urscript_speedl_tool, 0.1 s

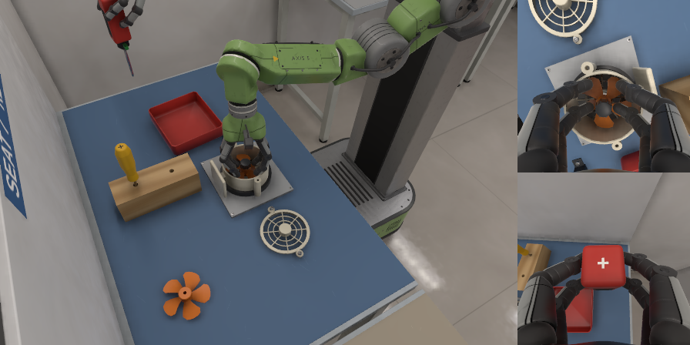R -332 451 813, -59 71 -38, -55 0 84, 35, tips 18 -26 146, 18 25 146, -18 25 146, -18 -26 146. L -26 682 550, 3 98 -21, -99 0 -13, 29, tips 18 23 146, 18 -22 146, -18 -22 146, -18 22 146. Base. Camera 747, 0 79 62, 100 -1 0

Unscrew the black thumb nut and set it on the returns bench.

speedl(in_tool([0.000, 0.000, 0.000, 0.00, 0.00, 0.00]), a=5) # right
rq_move(214) # right
set_thumb([0.000, 0.000, 0.000]) # right
set_index([0.000, 0.000, 0.000]) # right
set_middle([0.000, 0.000, 0.000]) # right
set_ring([0.000, 0.000, 0.000]) # right
speedl(in_tool([-0.003, 0.003, 0.002, 0.00, 0.00, 0.00]), a=5) # left
rq_move(187) # left
set_thumb([0.000, 0.000, 0.000]) # left
set_index([0.000, 0.000, 0.000]) # left
set_middle([0.000, 0.000, 0.000]) # left
set_ring([0.000, 0.000, 0.000]) # left
set_base([0.000, 0.000, 0.00])
